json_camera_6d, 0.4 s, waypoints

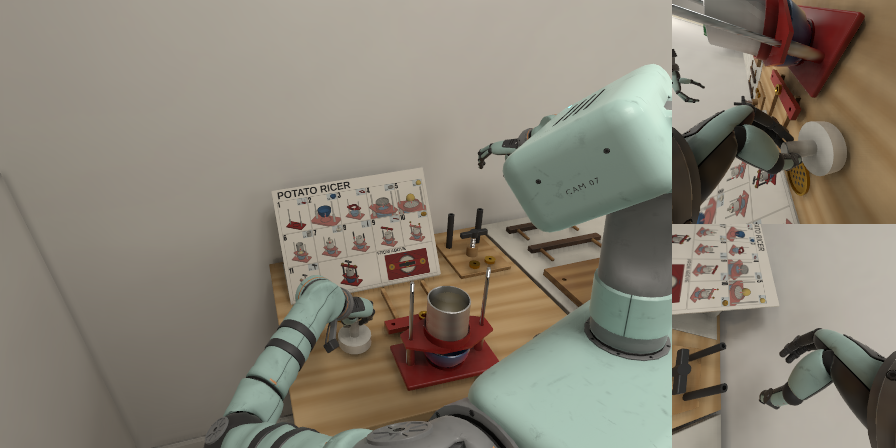R 417 -144 1139, 3 56 83, -83 -45 33, 53, tips 12 6 105, 18 72 106, 4 72 105. L 42 218 962, -13 54 84, -92 24 -29, 16, tips 13 -23 105, 18 -52 105, 3 -52 105. Base. Camera 745, -7 -86 -50
{"right": {"position": [0.417, -0.144, 1.139], "rotation": [-0.553, 0.701, -0.450, -0.832, -0.446, 0.329], "gripper": 0.053, "thumb": [0.012, 0.006, 0.105], "index": [0.018, 0.072, 0.106], "middle": [0.004, 0.072, 0.105]}, "left": {"position": [0.042, 0.218, 0.962], "rotation": [0.359, 0.809, -0.465, -0.925, 0.242, -0.294], "gripper": 0.016, "thumb": [0.013, -0.023, 0.105], "index": [0.018, -0.052, 0.105], "middle": [0.003, -0.052, 0.105]}, "base": [0.000, 0.000, 0.000]}

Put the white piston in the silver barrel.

{"right": {"position": [0.417, -0.144, 1.139], "rotation": [-0.553, 0.701, -0.450, -0.832, -0.446, 0.329], "gripper": 0.053, "thumb": [0.012, 0.006, 0.105], "index": [0.018, 0.072, 0.106], "middle": [0.004, 0.072, 0.105]}, "left": {"position": [0.042, 0.205, 0.954], "rotation": [0.359, 0.810, -0.464, -0.925, 0.242, -0.293], "gripper": 0.001, "thumb": [0.013, -0.036, 0.101], "index": [0.017, -0.045, 0.103], "middle": [0.003, -0.048, 0.104]}, "base": [0.000, 0.000, 0.000]}
